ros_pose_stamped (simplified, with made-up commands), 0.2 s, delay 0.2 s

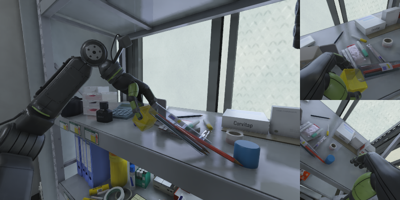R 296 12 1551, 0 0 -100, 100 0 0, 96, tips 15 -12 123, 21 106 124, 4 106 125, -13 107 122, -28 104 102. L 402 312 1402, 0 -44 -90, -100 0 0, 49, tips 16 -12 124, 24 -76 125, 6 -76 125, -10 -43 56, -22 -42 51. Camera 95 60 1496, 78 61 -14, 62 -79 0
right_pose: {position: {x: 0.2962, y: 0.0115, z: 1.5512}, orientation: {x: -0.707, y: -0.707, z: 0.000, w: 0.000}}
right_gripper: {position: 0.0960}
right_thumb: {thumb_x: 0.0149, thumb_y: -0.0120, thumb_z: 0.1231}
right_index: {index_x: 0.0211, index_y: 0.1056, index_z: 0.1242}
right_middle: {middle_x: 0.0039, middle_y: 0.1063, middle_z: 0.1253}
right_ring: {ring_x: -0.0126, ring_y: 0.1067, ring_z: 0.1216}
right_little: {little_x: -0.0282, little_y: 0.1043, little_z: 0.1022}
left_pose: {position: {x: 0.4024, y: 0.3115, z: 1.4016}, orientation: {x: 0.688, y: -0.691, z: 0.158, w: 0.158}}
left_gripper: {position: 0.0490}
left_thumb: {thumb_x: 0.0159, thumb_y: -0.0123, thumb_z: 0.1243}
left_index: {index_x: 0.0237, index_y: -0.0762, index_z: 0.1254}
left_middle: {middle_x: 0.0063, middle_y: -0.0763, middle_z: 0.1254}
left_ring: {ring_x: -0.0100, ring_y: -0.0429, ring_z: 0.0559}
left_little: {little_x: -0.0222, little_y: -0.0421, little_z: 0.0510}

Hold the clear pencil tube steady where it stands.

right_pose: {position: {x: 0.2960, y: 0.0117, z: 1.5512}, orientation: {x: -0.707, y: -0.707, z: 0.000, w: 0.000}}
left_pose: {position: {x: 0.4030, y: 0.3107, z: 1.4082}, orientation: {x: 0.658, y: -0.658, z: 0.259, w: 0.258}}
left_gripper: {position: 0.0346}
left_thumb: {thumb_x: 0.0159, thumb_y: -0.0313, thumb_z: 0.1223}
left_index: {index_x: 0.0228, index_y: -0.0677, index_z: 0.1241}
left_middle: {middle_x: 0.0065, middle_y: -0.0660, middle_z: 0.1224}
left_ring: {ring_x: -0.0103, ring_y: -0.0422, ring_z: 0.0562}
left_little: {little_x: -0.0216, little_y: -0.0417, little_z: 0.0510}
